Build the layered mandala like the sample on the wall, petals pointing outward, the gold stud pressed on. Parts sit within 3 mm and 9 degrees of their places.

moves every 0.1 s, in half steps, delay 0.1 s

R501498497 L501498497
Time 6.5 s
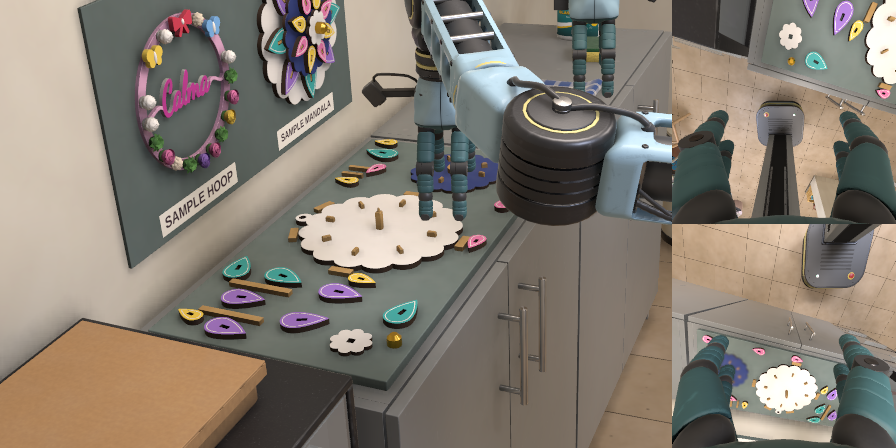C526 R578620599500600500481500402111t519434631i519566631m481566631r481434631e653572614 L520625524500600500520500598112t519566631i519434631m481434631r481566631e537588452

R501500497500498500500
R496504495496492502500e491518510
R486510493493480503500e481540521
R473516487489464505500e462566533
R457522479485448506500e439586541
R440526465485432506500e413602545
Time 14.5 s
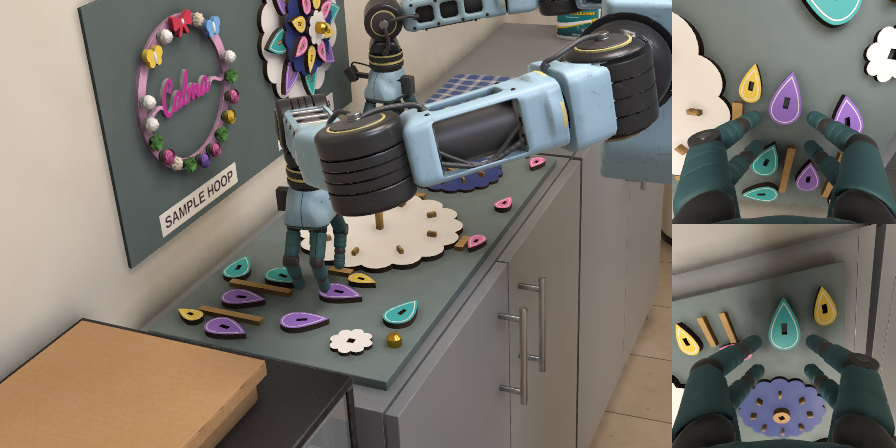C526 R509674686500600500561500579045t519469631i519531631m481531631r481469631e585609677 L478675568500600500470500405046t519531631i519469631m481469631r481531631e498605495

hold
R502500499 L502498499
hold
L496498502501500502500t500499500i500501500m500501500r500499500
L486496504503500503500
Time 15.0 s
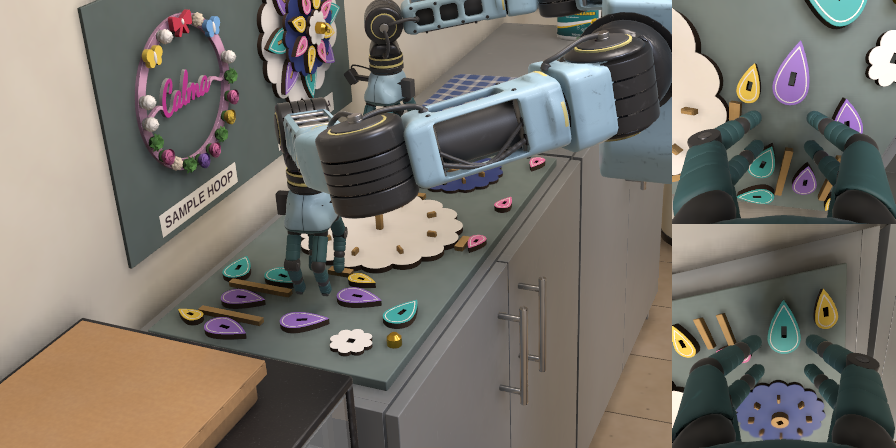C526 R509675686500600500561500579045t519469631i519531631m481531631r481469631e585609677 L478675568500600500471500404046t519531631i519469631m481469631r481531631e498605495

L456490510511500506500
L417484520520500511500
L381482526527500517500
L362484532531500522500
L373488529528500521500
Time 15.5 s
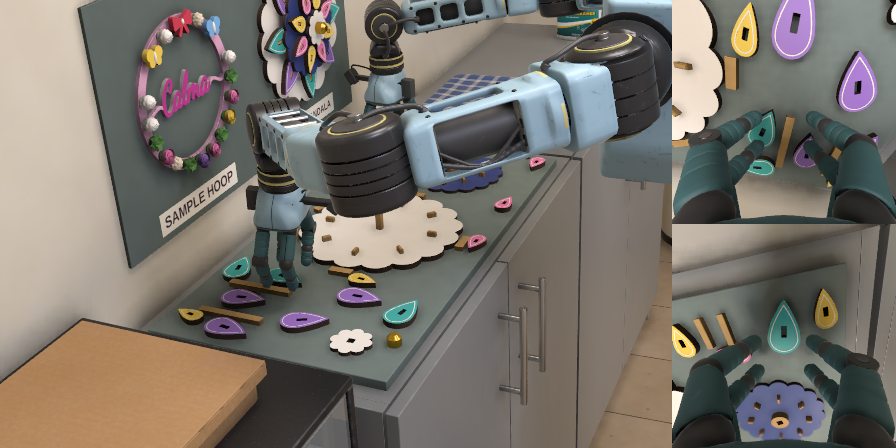C526 R509675686500600500561500579045t519469631i519531631m481531631r481469631e585609677 L460672572493599513470510405045t519530631i519469631m481469631r481531631e498605497

L406492520522500517500
L446494510514500512500
L474496505
hold
hold
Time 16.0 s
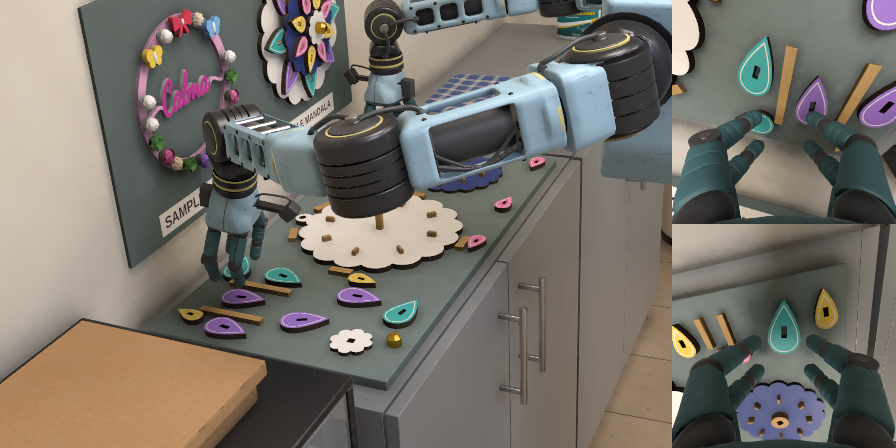C526 R509675686500600500561500579045t519469631i519531631m481531631r481469631e585609677 L448671575486596522469517406045t519530631i519469631m481469631r481531631e498606499

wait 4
L504498498
L506498498
hold
hold
hold
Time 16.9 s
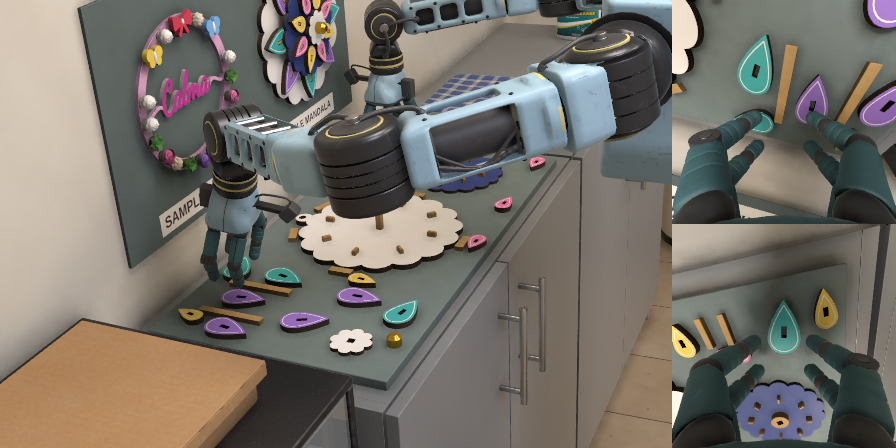C526 R509675686500600500561500579045t519469631i519531631m481531631r481469631e585609677 L448671575485596522469517406045t519530631i519469631m481469631r481531631e498606499

hold
L502502499
L500506500
L500516500
L502522499
L502522499
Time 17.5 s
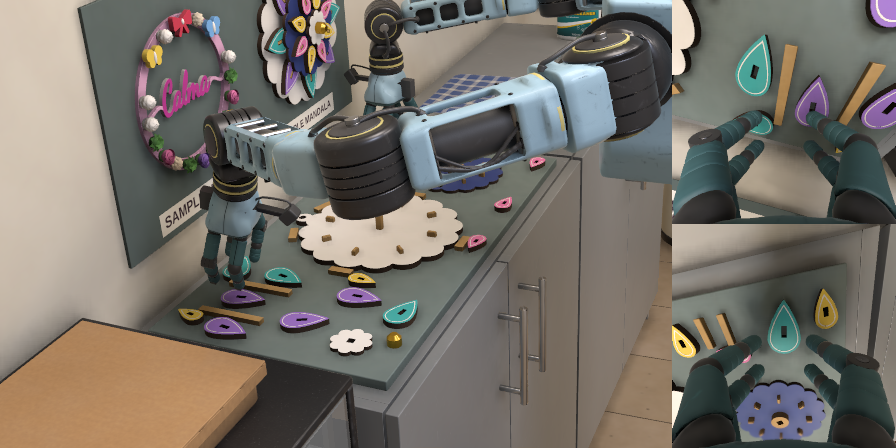C526 R509675686500600500561500579045t519469631i519531631m481531631r481469631e585609677 L448673575485596522469517406045t519530631i519469631m481469631r481531631e498607500

L502518499
L494510502
L488504507
L474500515
L463500520
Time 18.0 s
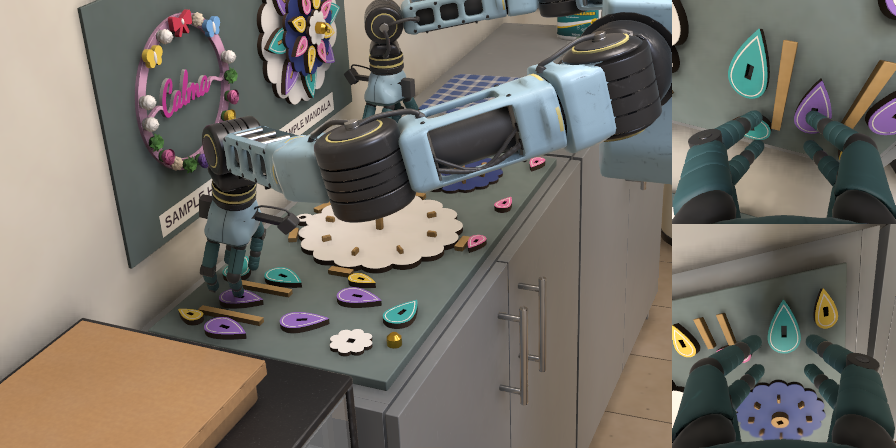C526 R509675686500600500561500579045t519469631i519531631m481531631r481469631e585609677 L446676576485596522469517406045t519530631i519469631m481469631r481531631e498608501

L465500519t500501500
L475498513
L487494505
L498488501
L516478487499498503500
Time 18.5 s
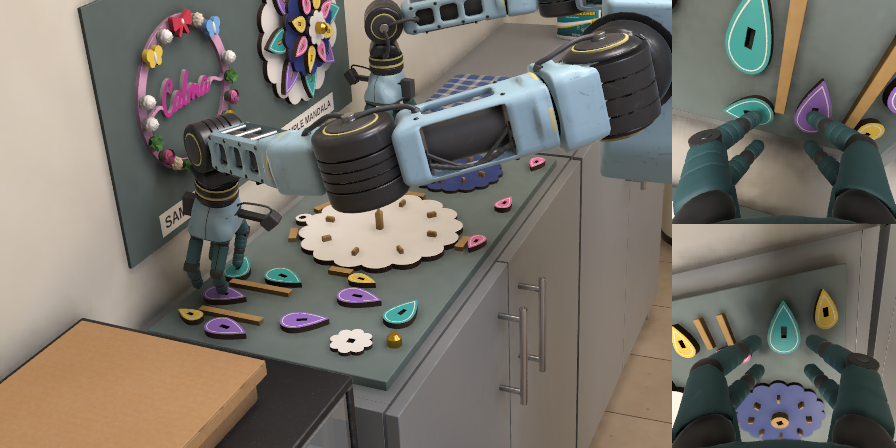C526 R509675686500600500561500579045t519469631i519531631m481531631r481469631e585609677 L441675579485596522469517406045t519531631i519469631m481469631r481531631e497609508

L537468474497492503500
L545470457492478506500
L539478449485462506500
L511494454479452507500
L481508469476448506500
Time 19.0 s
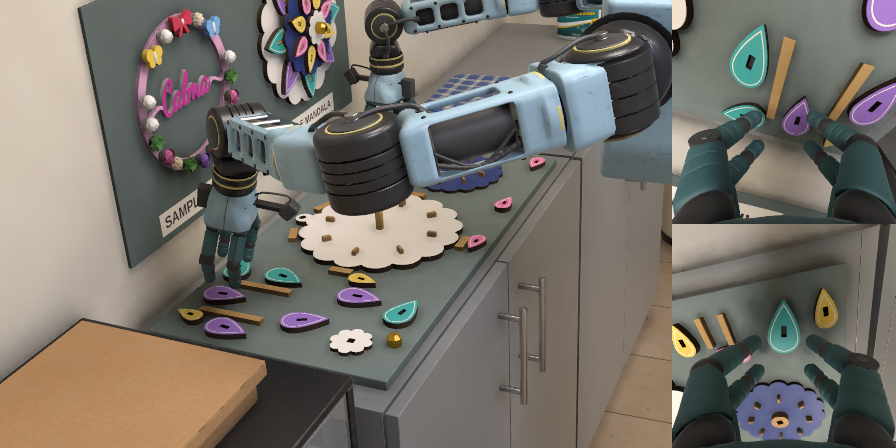C526 R509675686500600500561500579045t519469631i519531631m481531631r481469631e585609677 L446671571479597513485510402045t519531631i519469631m481469631r481531631e497605500

L455514491480456504500
L444512506486470504500
L456506510493484503500
hold
hold
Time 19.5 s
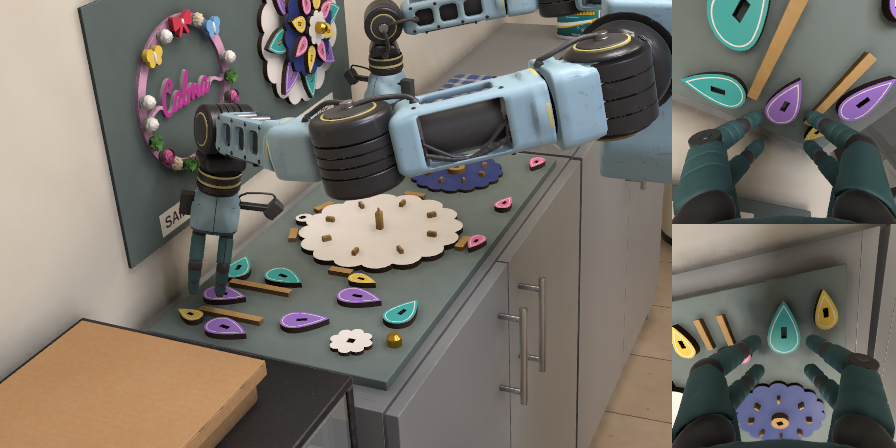C526 R509675686500600500561500579045t519469631i519531631m481531631r481469631e585609677 L438673571476597498506500400045t519531631i519469631m481469631r481531631e496606511

L500498500
hold
hold
L498504501500504500500
L496510502502508499500
L498520501502508499500
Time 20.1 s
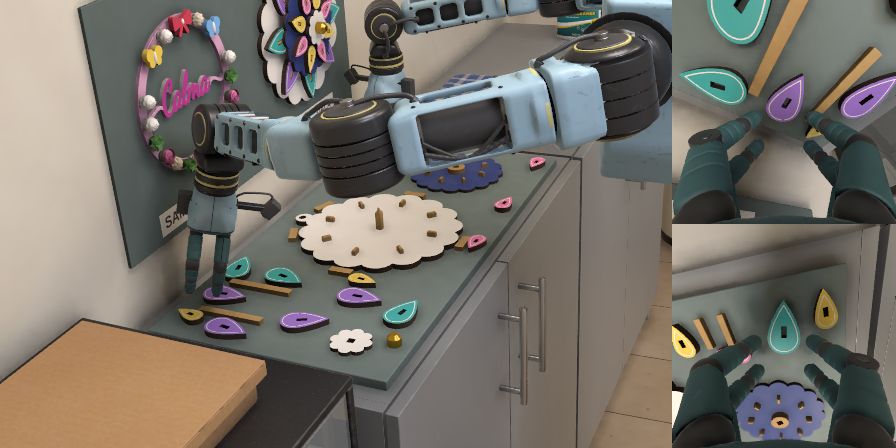C526 R509675686500600500561500579045t519469631i519531631m481531631r481469631e585609677 L437674571476597499505500400045t519531631i519469631m481469631r481531631e496606511

L500528500
L500528500
L502522499t500495500i500505500m500505500r500495500
hold
Lt500495500i500505500m500505500r500495500
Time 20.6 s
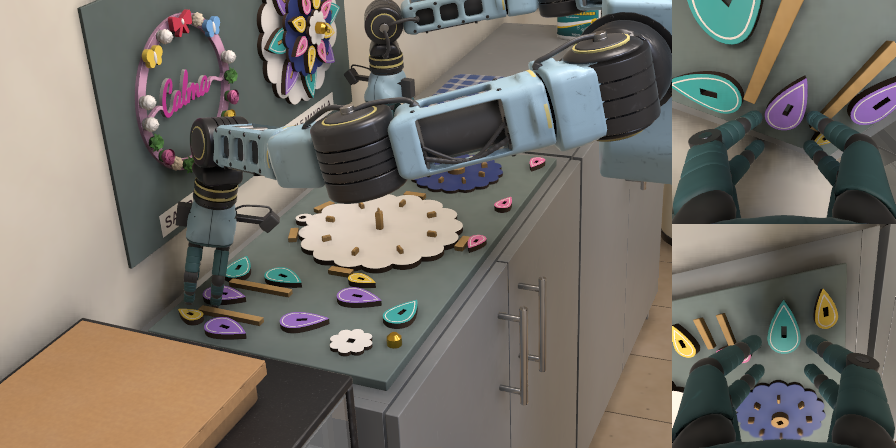C526 R509675686500600500561500579045t519469631i519531631m481531631r481469631e585609677 L437679572476597500502500400042t519529631i519471631m481471631r481529631e497608512

Lt500495500i500506500m500506500r500494500
Lt500498499i500502499m500502499r500498499
Lt500495499i500507498m500506498r500494498
Lt500496499
L502496499t500495499i500508498
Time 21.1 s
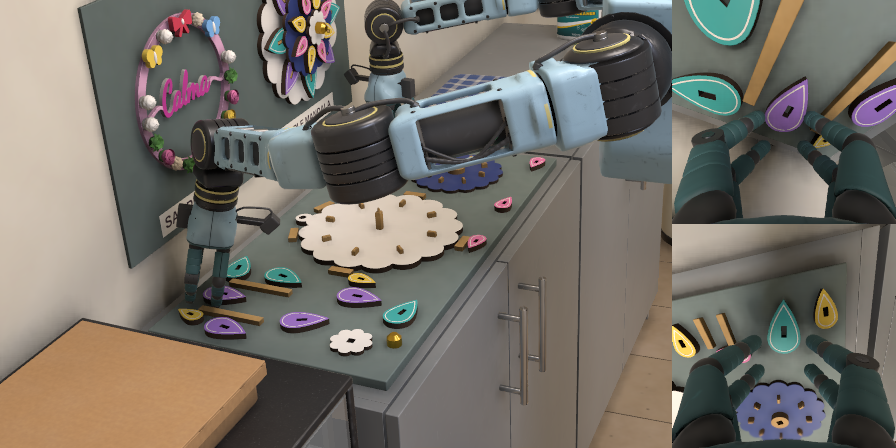C526 R509675686500600500561500579045t519469631i519531631m481531631r481469631e585609677 L437679572476597500502500400038t518528631i519473631m481479630r481521630e497609513

L502488499i500507499
L505472502
L511458506i500506499e497476497
L527456519500502500500
L544466533500504500500
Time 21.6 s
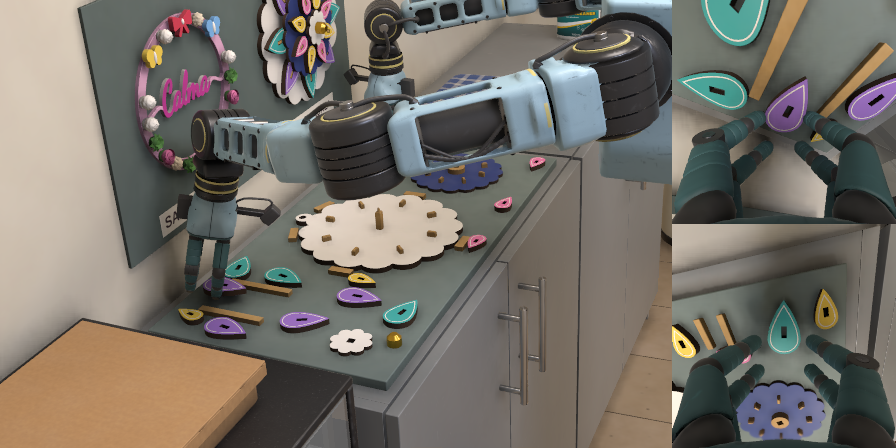C526 R509675686500600500561500579045t519469631i519531631m481531631r481469631e585609677 L438674573476597500502501400038t518527631i519473631m481480629r481520629e496606511

L560480551500520500500
L569490562500540500500
L578496571500572500500
L582498576500598500500
L586498576500618500500
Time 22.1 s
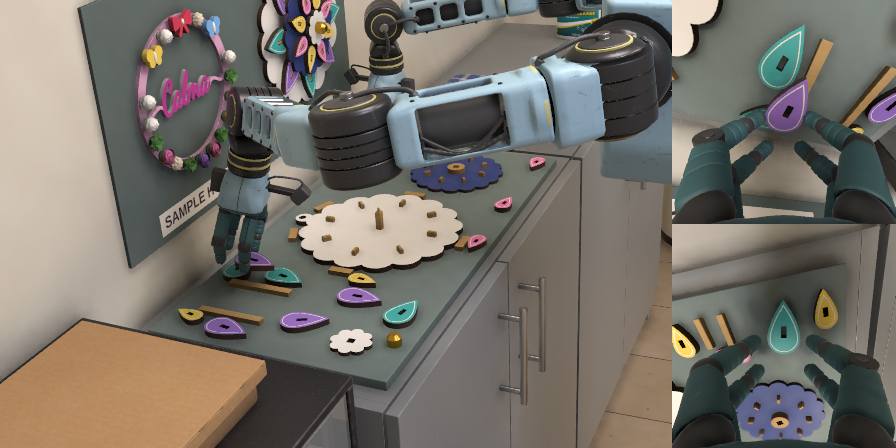C526 R509675686500600500561500579045t519469631i519531631m481531631r481469631e585609677 L452671586477597508469500405038t518527631i519473631m481480629r481520629e496605512

L588498576500628500500
L590498575500632500500
L592498574500634500500
L595498571502636499500
L593498565502636499500
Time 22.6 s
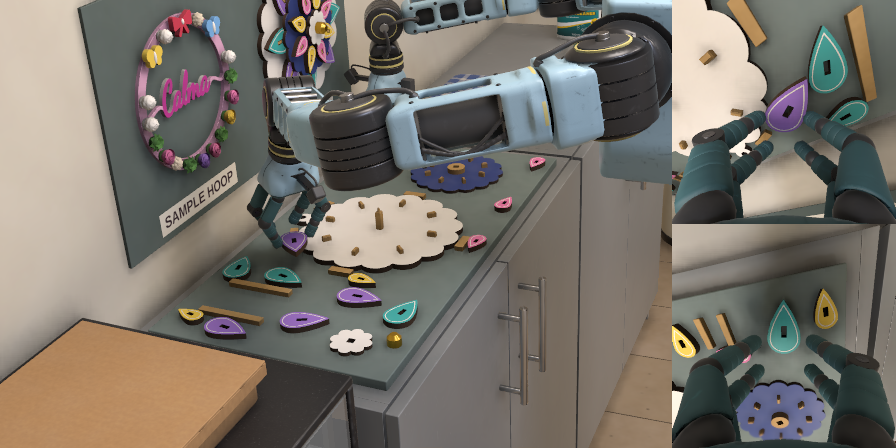C526 R509675686500600500561500579045t519469631i519531631m481531631r481469631e585609677 L470671602492597523406500467038t518527631i519473631m481480629r481520629e496606516

L583498552502636499500
L568500539500634500500
L548502521500626500500
L531506507502614499500
L519506499502588499500
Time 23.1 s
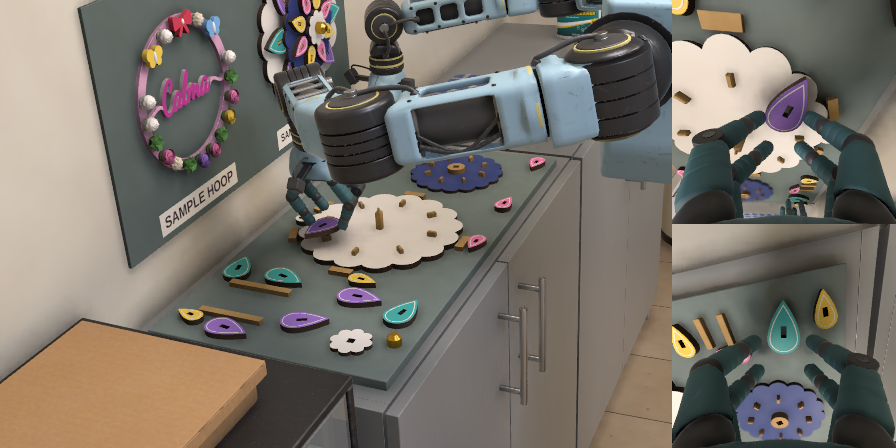C526 R509675686500600500561500579045t519469631i519531631m481531631r481469631e585609677 L483672610513597520416500554038t518527631i519473631m481480629r481520629e498608525

R501498497 L511504495502558499500
hold
L503500497501514502500
hold
hold
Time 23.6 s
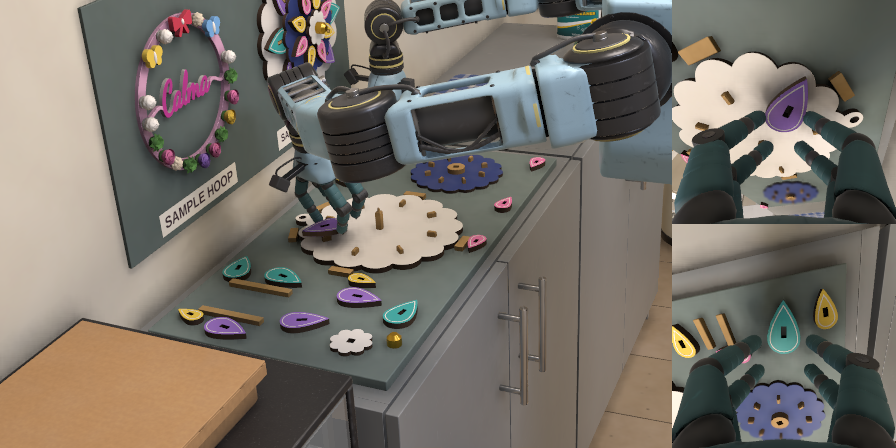C526 R509675686500600500561500579045t519469631i519531631m481531631r481469631e585609677 L484672609518597516433500574038t518527631i519473631m481480629r481520629e498609528

L499498498500500500500
hold
hold
hold
R501500497 L503502497498500501500
R500504496 L505504496
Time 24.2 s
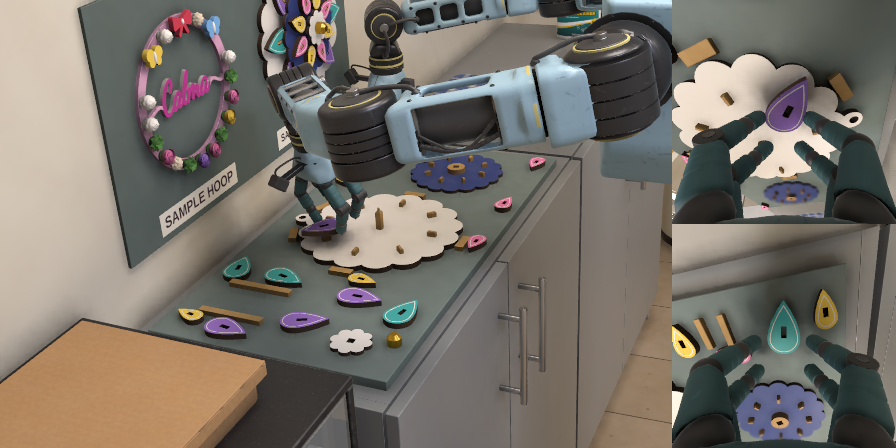C526 R509675686500600500561500579045t519469631i519531631m481531631r481469631e585609677 L484672609518597516433500574038t518527631i519473631m481480629r481520629e498609528

R502512495 L505508496
R502516495 L503512497498500501500
R503520497 L503516497
R501520497 L501516497
R501518497 L501514497
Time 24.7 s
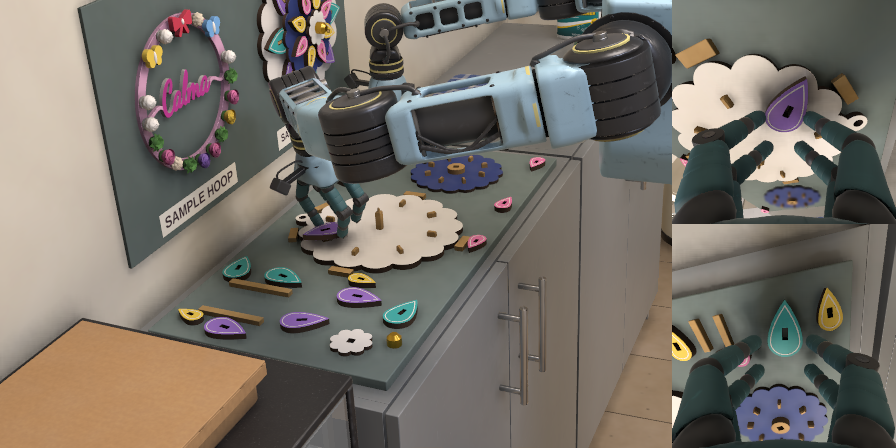C526 R509678686500600500561500579045t519469631i519531631m481531631r481469631e584611677 L485675609518597515433501574038t518527631i519473631m481480629r481520629e498610528

R501512497t500506500i500495500m500494500r500505500 L501510497t500497499i500504499
Rt500510500m500489500 Lt500499500i500502500
Rt500505500i500494500m500495500r500506500 Lt500501500i500499500m500499500r500501500
Rt500505500i500494500m500494500r500506500 Lt500504500i500497500m500496500r500504500
Rt500499500i500499500m500496500r500506500 Lt500504500i500496500m500495500r500505500
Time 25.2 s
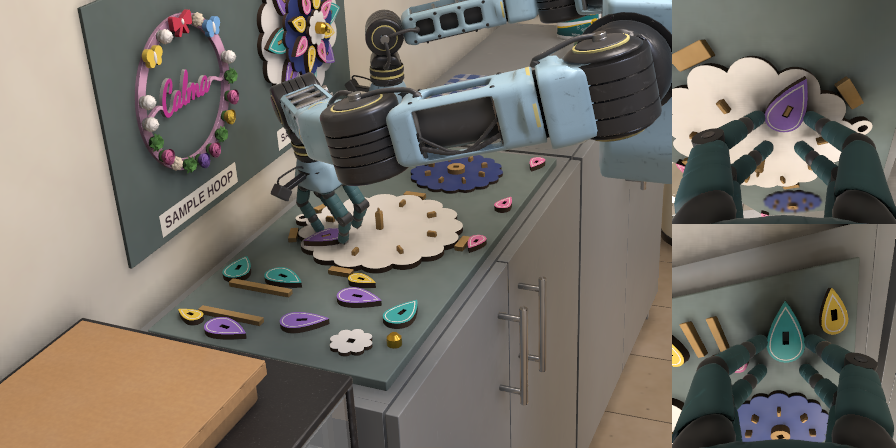C526 R509680686500600500561500579036t519476631i519529632m481525631r481474631e584611676 L485676609518597515433501574040t518528631i519472631m481480629r481520629e499610529

Rt500502499i500497499m500497499r500502499 Lm500496500r500504500
Rt500505498i500492498m500495498r500505498 Lt500501500i500498500m500494501r500506501
Rt500505499i500491498r500504499 Lt500499500m500494501r500506501
Rm500496499r500505499
R501496497 L501494497
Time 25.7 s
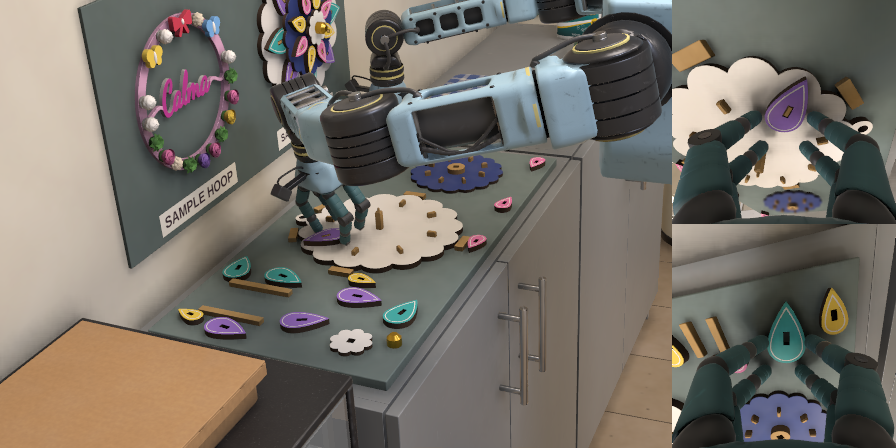C526 R509680686500600500561500579035t519477631i519529631m481519630r481479630e584611676 L485676609518597515433501574046t518531631i519469631m481473630r481528630e499610529

R501488497 L501488497
R501470497 L498476496500498500500m500498500r500502500
R502456495500502500500t500503499i500494499m500501500r500499500 L493466494501494497500t500501500r500502501
R503456477500512500500 L479466485501482493500m500498501
R501466452500528500500 L460472478503468488500
